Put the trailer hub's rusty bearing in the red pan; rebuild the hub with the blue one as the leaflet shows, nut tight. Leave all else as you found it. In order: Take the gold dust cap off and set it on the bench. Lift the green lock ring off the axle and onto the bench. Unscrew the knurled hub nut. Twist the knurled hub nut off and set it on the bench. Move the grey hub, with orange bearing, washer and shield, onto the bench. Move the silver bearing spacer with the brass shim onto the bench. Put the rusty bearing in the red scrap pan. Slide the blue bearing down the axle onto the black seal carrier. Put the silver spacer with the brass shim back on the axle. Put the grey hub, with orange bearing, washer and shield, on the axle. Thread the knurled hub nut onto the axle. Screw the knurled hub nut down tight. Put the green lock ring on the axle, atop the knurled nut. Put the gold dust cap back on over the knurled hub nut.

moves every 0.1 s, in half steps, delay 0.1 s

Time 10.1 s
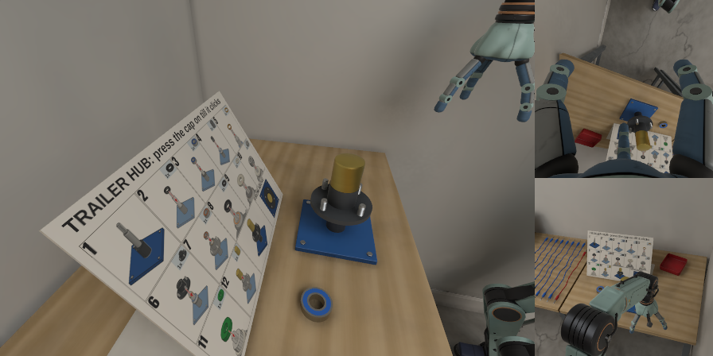C534 R615541385500600500465500406142t500418647i571541647m429541647e686438354

hold
B503501501
B511502503
B521504505
B532507508
B542509511
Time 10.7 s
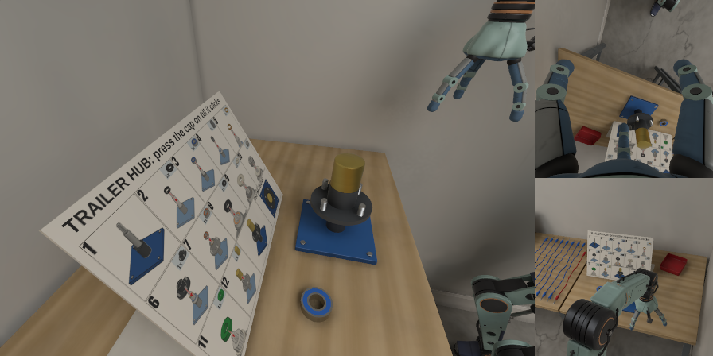C534 R609541385500600500466500406142t500418647i571541647m429541647e681438355

B550511513
B556512514
B560513515
B564514516
B565514516
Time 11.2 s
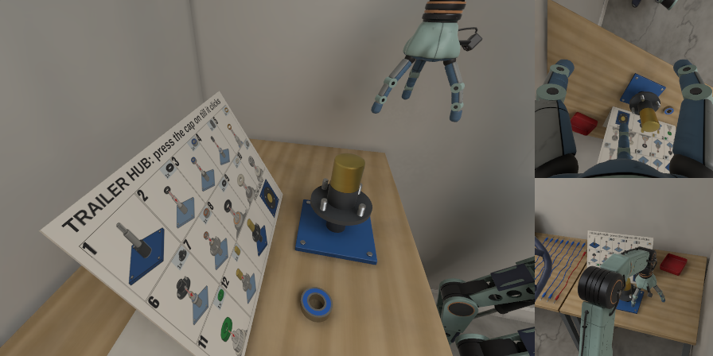C534 R573541383500600500471500404142t500418647i571541647m429541647e645438357

B564514516
B562514516
B558513515
B553512514
B545510512
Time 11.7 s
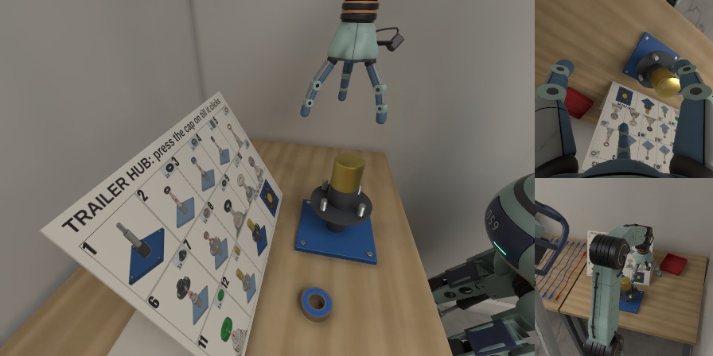C534 R537541378501600500477500403142t500418647i571541647m429541647e611438357

B536508509
B526505507
B516503504
hold
hold
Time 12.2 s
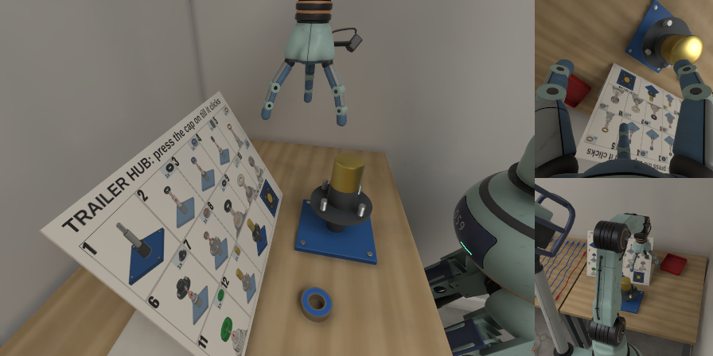C534 R523541376501600500479500402142t500418647i571541647m429541647e598438357

R506498498t500501500i499500500m501500500 B500500500
R509498489t500504501i495497502m505497502
R513496481t500515504i481489505m519489505
R517494477t500505501i495497502m505497502
R521494476t500515503i480489504m520489504
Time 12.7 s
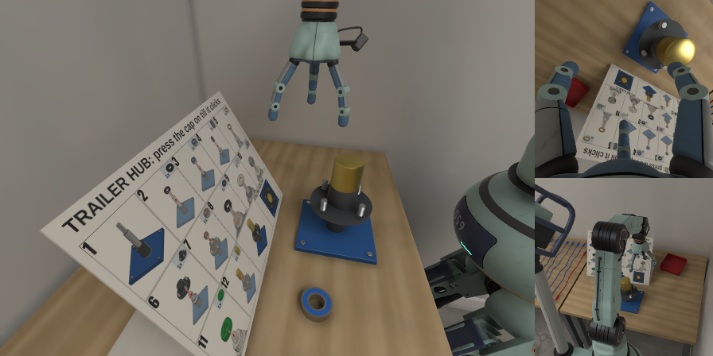C534 R526540373500600500479500402123t500428649i559534650m441534650e601436355

R521494476t500496497i506503496m495503496
R519494476t500497497
R519496476t500496497i509505495m491505495
R521496476t500504499i501501498m498501498
R520496477i497499499m503498499
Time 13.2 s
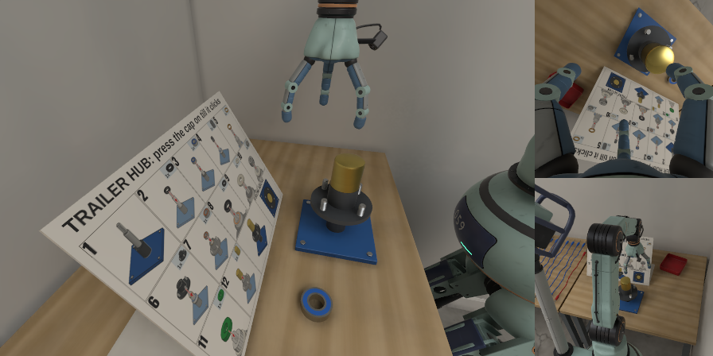C534 R532539366500600500479500402127t500429647i562536647m438536647e607434353

R519496476t500511501i491495502m509495502
R519498476500500500500t500524500i472484501m528484501
R520500477t500501500i497498500m503498500
R520500474t500494499i503501498m497502498
R520502474t500491499i508504498m492505498
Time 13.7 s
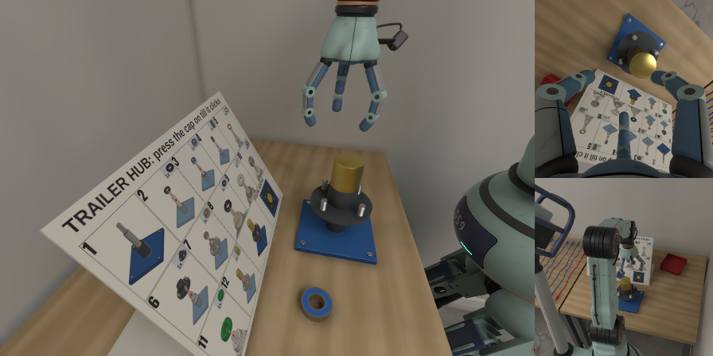C534 R537538360500600500479500402102t500439647i550529648m450529648e612432351

R519504476t500500499
R518508479t500512500i485492499m515491499
R517512480t500526498i468482495m533481495
R515518481t500507500i494497500m505497500
R511524488t500496500i509505501m491505501
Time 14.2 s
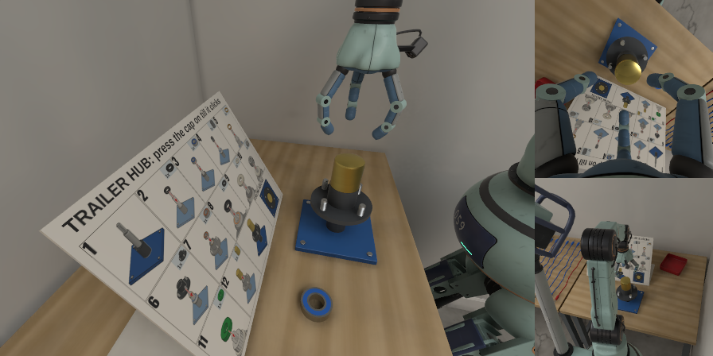C534 R542541354500600500479500402065t500455646i533519645m468519645e615431351

R506526492
R502516496t500495500m491505500
R502506499
hold
hold
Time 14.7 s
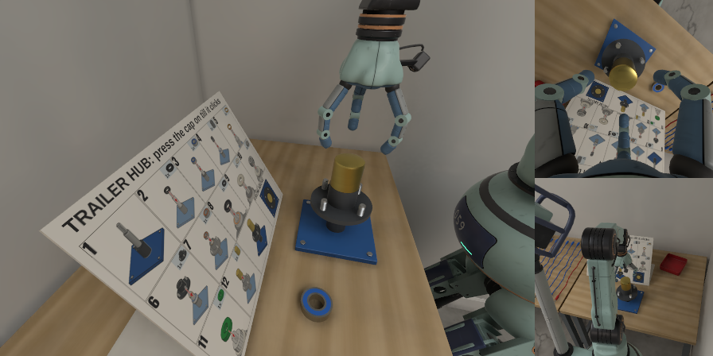C534 R543545353500600500479500402094t500445647i547527647m452528647e614432350

R503512500t500501500
R506528500t500509499i489494499m511493499
R503538500t500505500i497498500m504498500
R502542499t500505500i496498500m504497500
R500542500t500507500i492495499m508495499
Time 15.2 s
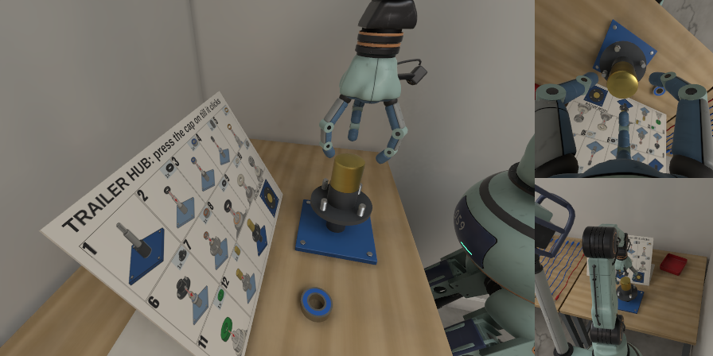C534 R544551353500600500479500402081t500451646i542524647m458524647e611432351

R500540500t500517497i479488495m521488495
R500532500t500503500i496498500m504498500
R500524500t500498501i503502501m497502501
Rm492505502
R500504500m496502501
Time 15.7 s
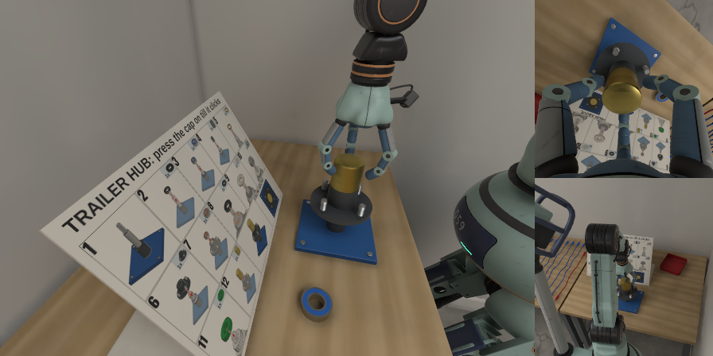C534 R544560353500600500479500402066t500458646i535520646m465520646e605434351

hold
Rt500505500i496497500m504498500
hold
Rt500505500m504498500
Rt500506500i496498500m504497500
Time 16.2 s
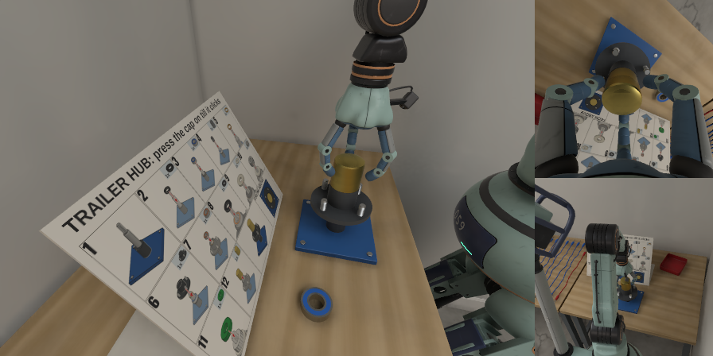C534 R544560353500600500479500402061t500462647i533519647m466520647e604435351

Rt500506500i496498500m504497500
Rt500506500i496498500m504497500
Rt500500499i496498500m501500500
Rt500499499i496498500
Ri496498500
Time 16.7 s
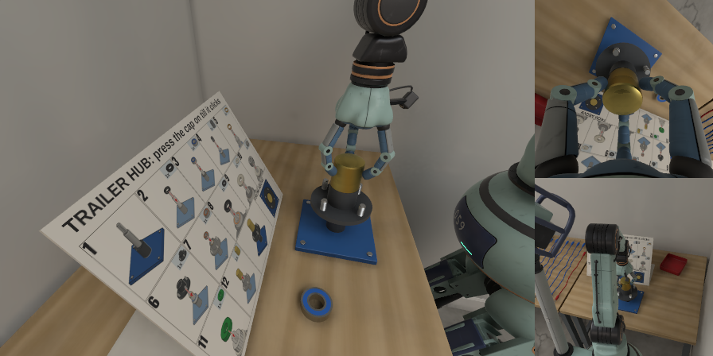C534 R544560353500600500479500402054t500465647i528516647m468518647e604435351

Rt500501500i499500500
Rt500517495i481489492m521488492
Rt500532486i464479477m538478478
Rt500541477i455474462m547472463
hold
Ri457474463m546473464
Ri457474464
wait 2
R500492500
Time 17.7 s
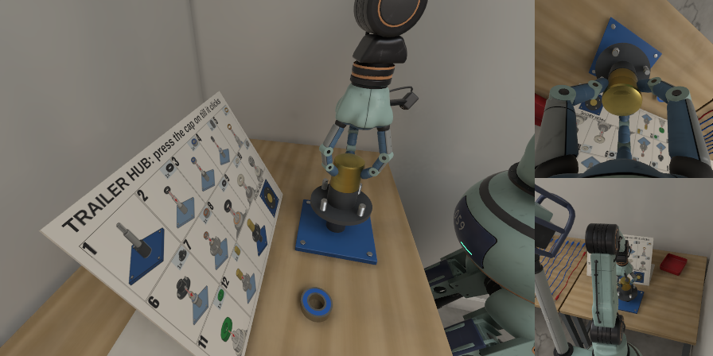C534 R544560353500600500479500402048t500468645i525515646m471518646e604435351

R500486500
R500480500
R500474500
R500462500
R500452500
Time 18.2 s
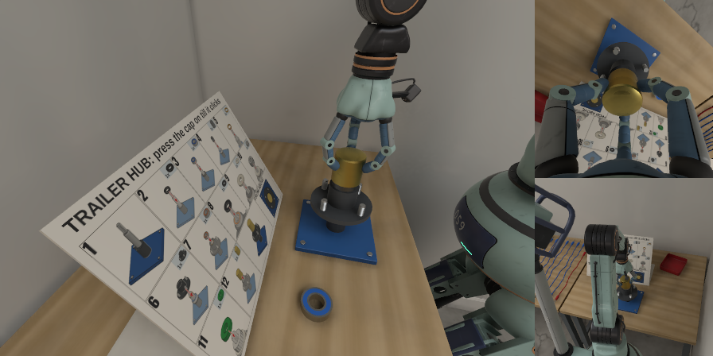C534 R544555353500600500479500402048t500468645i525515646m471518646e609433351

R501446502500502500500
R503446503500504500500
R508456512500506500500t500538479m545471464
R514472525500508500500
R520496541500512500500
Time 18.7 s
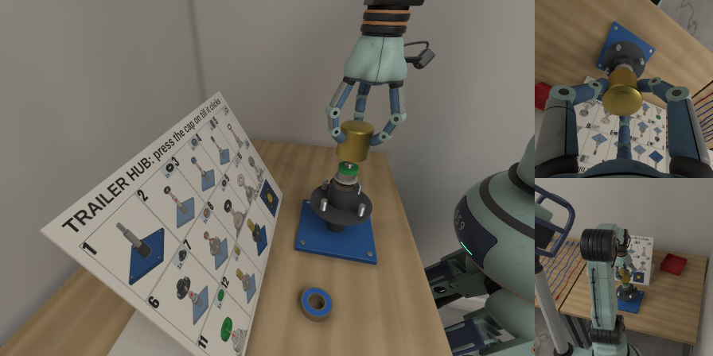C534 R545543354500600500476500403048t500468645i525515646m471518646e617431350

R528518553500514500500
R533540564502516499500
R537556569502518499500
R535566567500520500500
R534570563501520502500
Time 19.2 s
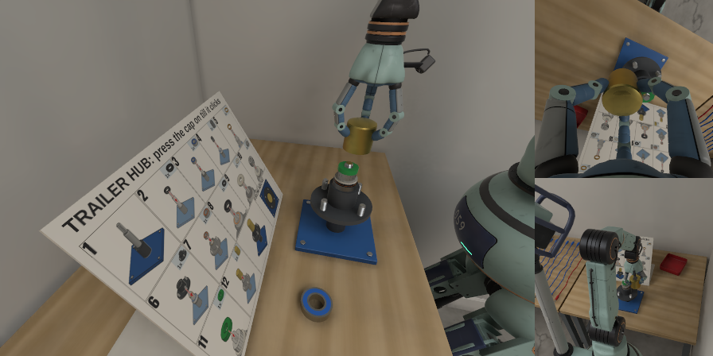C534 R552549369500600500463500407048t500468645i525515646m471518646e617431352

R530576559503520500500
R528582553502522499500
R524586545502522499500
R520588538503520500500
R514582528501516502500
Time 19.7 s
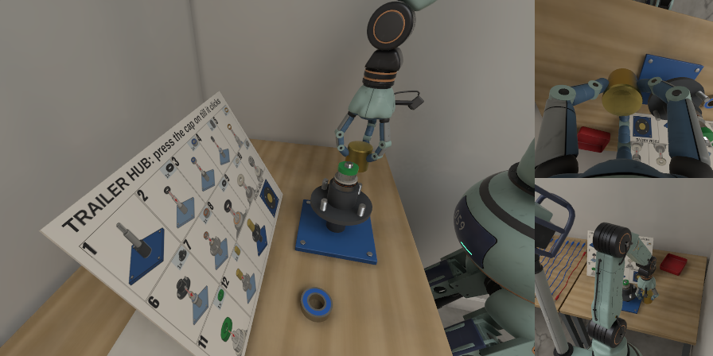C534 R560571384500600499446500416048t500468645i525515646m471518646e603436360

R510572518501514502500
R505554509502512499500
R503536503502508499500
R500518500501504502500
R500506500
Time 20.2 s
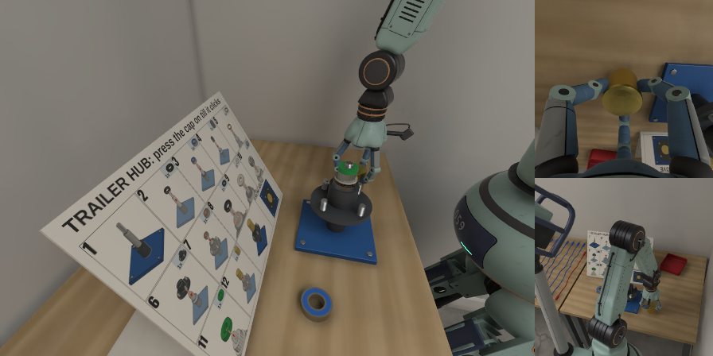C534 R563588389501600500436500423048t500468645i525515646m471518646e590444370

hold
Ri456475463m545470464
R500500500
R500506500
R500512500
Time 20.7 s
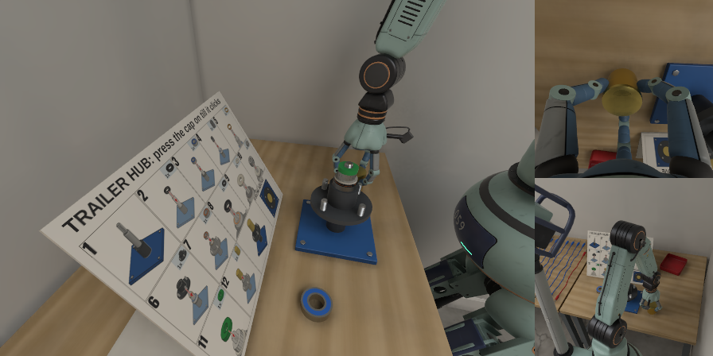C534 R563589389500600500435500424048t500468645i524515645m470517646e589445370

R500514500
R500514500t500530486i465479476m538476476
Rt500511497i486492495m515491495
Rt500499500i501500500m499500500
Rt500497500i502502500m497501500
